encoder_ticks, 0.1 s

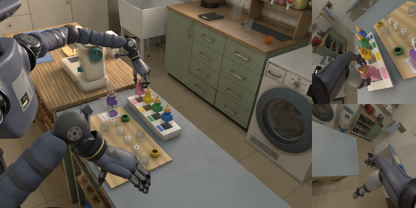R joints 42 74 -13 118 73 -90 31, 475 -385 378, 0 0 -100, 100 0 0, 96, tips 15 -12 123, 21 106 124, 4 106 125, -13 107 122, -28 104 102. L joints 62 70 -75 65 122 -59 -70, 540 494 141, 0 0 -100, -65 76 0, 45, tips 16 -16 124, 24 -77 125, 6 -76 125, -10 -43 56, -22 -42 51. Torso joints 817. Base. Camera 507 -902 987, 7 82 -57, 100 -6 4
2521,2895,1901,3395,2873,1020,2397,96,15,-12,123,21,106,124,4,106,125,-13,107,122,-28,104,102,2756,2849,1197,2784,3438,1379,1251,45,16,-16,124,24,-77,125,6,-76,125,-10,-43,56,-22,-42,51,817,0,0,2048

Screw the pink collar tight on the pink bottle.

2520,2895,1901,3395,2873,1021,2397,96,15,-12,123,21,106,124,4,106,125,-13,107,122,-28,104,102,2748,2900,1177,2889,3367,1514,1472,54,15,-12,124,24,-81,126,6,-81,125,-10,-42,60,-21,-39,54,817,0,0,2048
